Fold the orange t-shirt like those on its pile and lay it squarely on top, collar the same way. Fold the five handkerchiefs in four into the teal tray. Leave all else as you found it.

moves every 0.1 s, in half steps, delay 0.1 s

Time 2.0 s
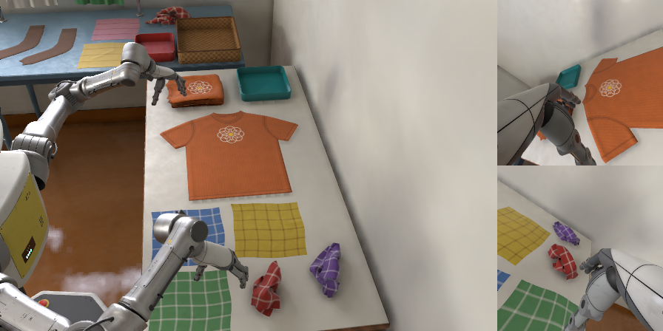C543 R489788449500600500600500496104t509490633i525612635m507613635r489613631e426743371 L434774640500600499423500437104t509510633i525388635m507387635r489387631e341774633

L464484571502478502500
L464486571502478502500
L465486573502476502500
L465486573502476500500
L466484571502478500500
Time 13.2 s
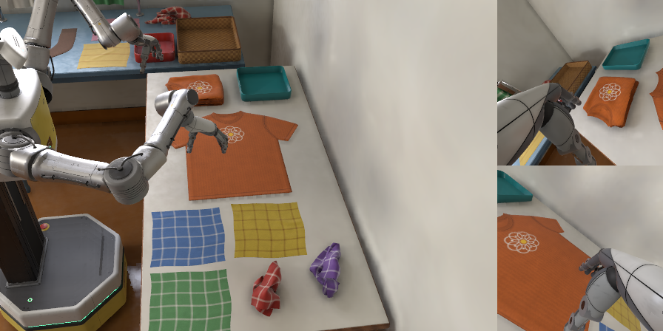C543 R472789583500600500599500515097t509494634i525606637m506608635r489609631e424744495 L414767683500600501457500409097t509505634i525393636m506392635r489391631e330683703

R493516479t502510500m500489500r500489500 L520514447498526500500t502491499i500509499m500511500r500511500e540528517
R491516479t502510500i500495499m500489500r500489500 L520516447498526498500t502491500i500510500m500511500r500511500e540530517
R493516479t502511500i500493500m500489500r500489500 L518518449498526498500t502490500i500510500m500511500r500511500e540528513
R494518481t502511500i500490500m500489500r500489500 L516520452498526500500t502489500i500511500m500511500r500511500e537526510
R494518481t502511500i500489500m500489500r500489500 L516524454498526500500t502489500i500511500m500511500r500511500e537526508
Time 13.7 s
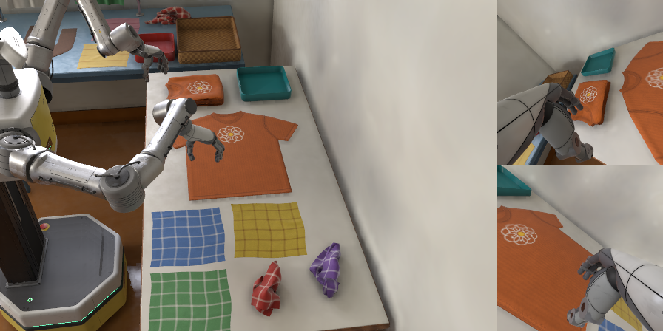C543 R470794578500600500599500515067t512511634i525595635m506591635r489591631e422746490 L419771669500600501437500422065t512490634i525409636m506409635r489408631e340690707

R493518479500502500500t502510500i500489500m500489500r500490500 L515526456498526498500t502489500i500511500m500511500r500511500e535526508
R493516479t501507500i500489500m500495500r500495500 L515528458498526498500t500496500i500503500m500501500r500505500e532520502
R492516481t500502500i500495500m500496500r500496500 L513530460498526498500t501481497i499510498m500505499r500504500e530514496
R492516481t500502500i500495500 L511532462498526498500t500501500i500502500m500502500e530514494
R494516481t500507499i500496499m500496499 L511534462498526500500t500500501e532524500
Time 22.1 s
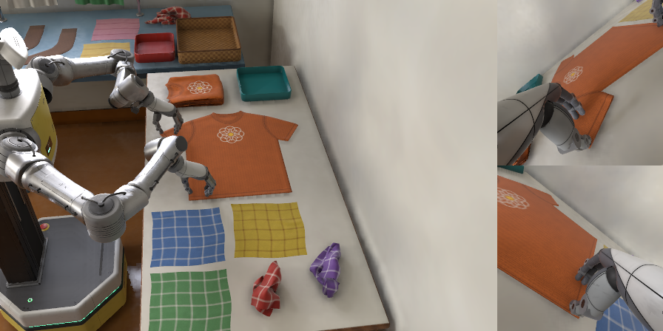C543 R466816559503600500599497512040t514523634i525579636m506579635r489579631e412756472 L430816640503600500401503487040t514477634i525422636m506421635r489421631e373787718

hold
R498500500 L498500500
R498504500 L498502500
R498508500 L498504500
R498508500 L500504500
R498506500 L500504500
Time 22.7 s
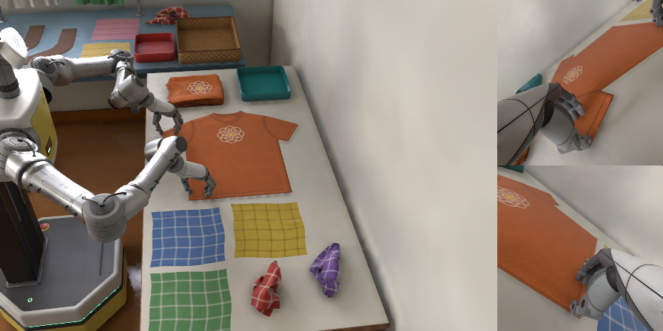C543 R466817559503600500599497512040t514523634i525579636m506579635r489579631e412756472 L430816640503600500401503487040t514477634i525422636m506421635r489421631e373788718

R498504500 L498504500
R498504500 L498504500
R498506500 L498504500
R500508500 L498506500
hold
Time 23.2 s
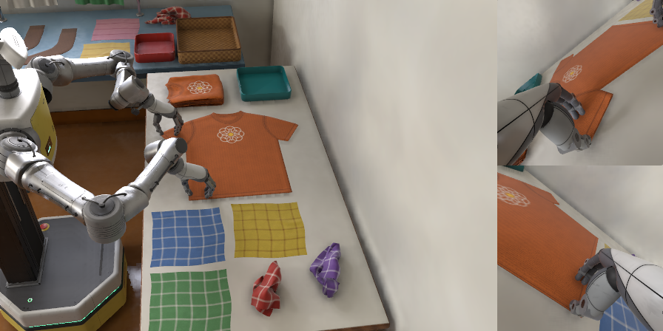C543 R466818559503600500599497513039t514523634i525579636m506579635r489579631e412757472 L431817640503600500401503487039t514477634i525422636m506421635r489421631e372789718

Lt500501500
R500506500
Rt500499501i500500499
Lt500501500
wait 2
Rt500501500m500499500r500499500 Li500501500m500501500r500501500
R500506500t501505500i500497501m500496500r500495500 L500504500t501496500i500505500m500505500r500505500
R502506500m500495500 L502504500
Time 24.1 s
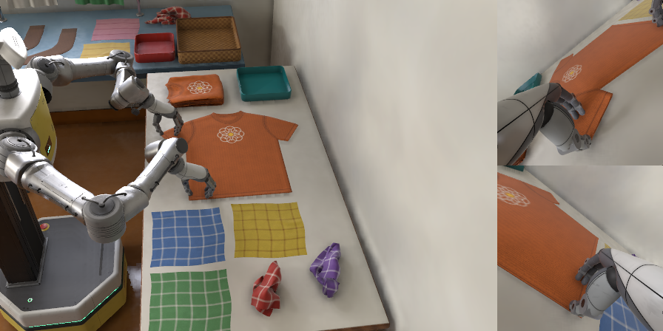C543 R466818559503600500599497513039t514523634i525579635m506578635r489578631e412757473 L431818640503600500401503487039t514477634i525422636m506422635r489422631e372789718

R504504500i500496500r500495500 L504504500i500505500m500505500r500505500
R506504501t501505500i500494500m500495500r500495500 L506504501t501496500i500506500m500505500r500505500
R506506501t501505500i500494500m500495500r500495500 L506504501m500505500r500505500
R506506499t501505500i500495500r500495500 L506504501t501496500i500506500m500505500r500505500
R504506500t501506500i500494500m500495500r500495500 L506504501t501496500i500506500m500505500r500505500
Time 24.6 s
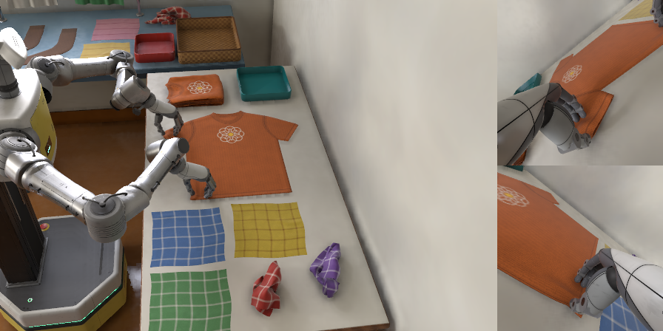C543 R467818559503600500599497513028t515527635i525571636m506570635r489570631e412757473 L432818640502600500401502487028t514474634i525430636m506430635r489430631e373789717

R504506501t501506500i500494500m500495500r500495500 L506506501t501495500i500506500m500505500r500505500
R506506501t501506500i500494500m500495500r500495500 L504506500t501495500i500506500m500505500r500505500
R506506501t501506500i500494500m500495500r500495500 L504504500t501495500i500507500m500505500r500505500
R506506499t501506500i500494500m500495500r500495500 L506506501t501494500i500507500m500505500r500505500
R506506499t501507499i500494499m500495500r500495500 L506506501t501494500i500507499m500505500r500505500
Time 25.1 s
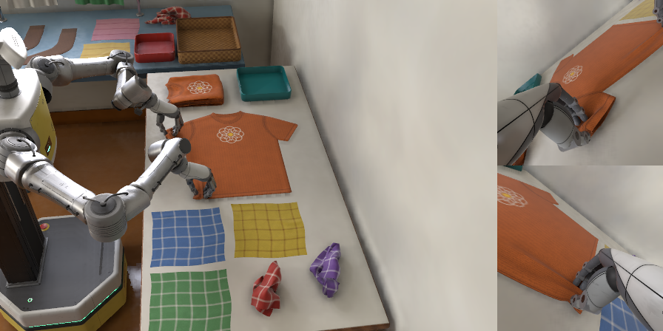C543 R468818559503600500599497513016t515532635i525564636m506564635r489563631e413757474 L433817640502600500401502487017t515471634i525438636m506437636r489437631e373788717

R504506500t501507499i500493499m500495500r500495500 L504504501t501494500i500507499m500505500r500505500
R504506501t501507500i500494500m500495500r500495500 L504504500t501494500i500507499m500505500r500505500
Rt501505500i500495500m500495500r500494500 L504506500t501494500m500506500r500505500
R500506500t501506500i500494499m500495500r500494500 Lt501494500m500506500r500505500
Rt500501499m500495499 L500504500t501494499i499502499m500502499r500504500
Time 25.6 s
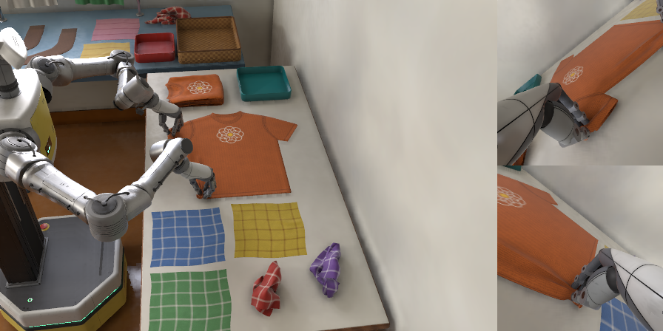C543 R470818559503600500599497512002t517539635i525556636m506557636r489555632e413757474 L435817640503600500401503487002t516465635i525449635m506444636r489445632e373788717

Rt502516495i498491497m500496498 Lt503475491i496511495m500506496
Rt504534485i495482492m499491495 Lt505459480i494520489m499511493
Rt507548473i492475486m499486492 Lt507452473i493525486m499513493
Rt507548472i493474486 L498506500t507453473
Rt507547472 Lt507454473
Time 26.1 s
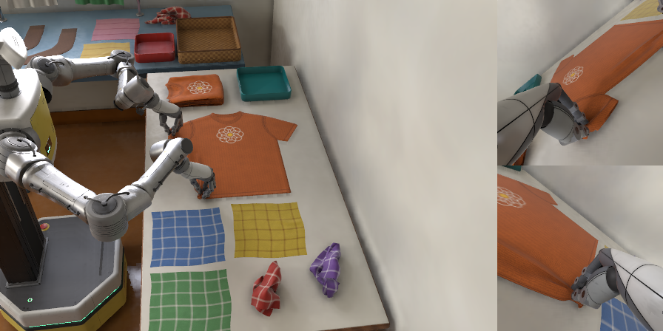C543 R470818559503600500599497512000t517541635i525554636m504553635r489551632e413758474 L435818640503600500401503487000t517461634i525449635m506449634r489449632e373788717

Rt507546473 Lt506455474
Rt507545473 Lt506456474
Rt507545473 Lt506456474
Rt507545473 Lt506456474
Rt507545473 Lt506456474
Rt507545473 Lt506456474m500511493
Rt507545473 Lt506456474
Rt507545473 Lt506456474
Rt507545473 Lt506456474
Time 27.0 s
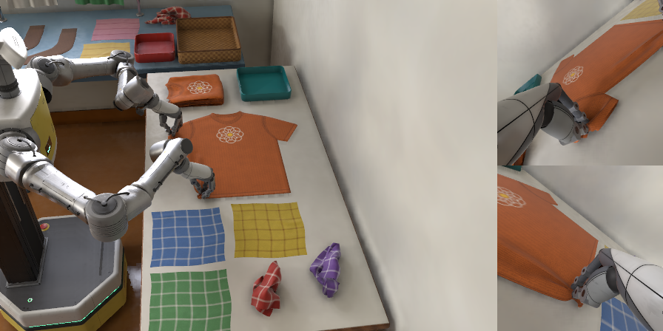C543 R470818559503600500599497513000t517543634i525554636m503552634r489550631e413758474 L435818641503600500401503487000t517459634i525448635m506450634r489449632e373789717

Rt507545473 Lt506456475
R500504498t507545473 L500502500t506456475
R502500500t507545473 L502492500t506456474m498512493
R502494500500500502500t507545473i492473485 L506480501t506456474
R504486500t507545473 L512468501t506456474
R506478499500498502500t507545473 L514458500500500502500t506456474
